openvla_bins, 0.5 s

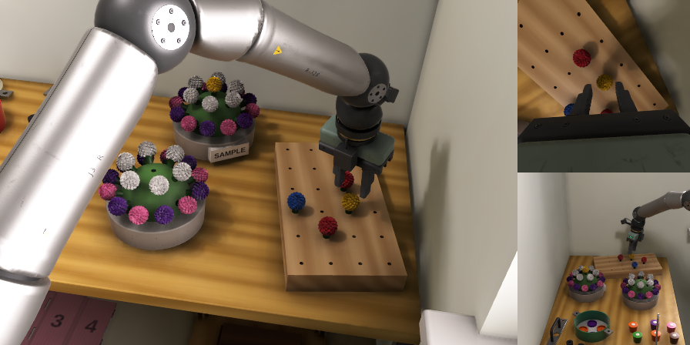R 161 20 998, 6 68 73, 81 39 -43, 38. Camera 736, 4 -78 -62

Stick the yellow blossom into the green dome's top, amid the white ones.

128 147 146 128 128 127 89
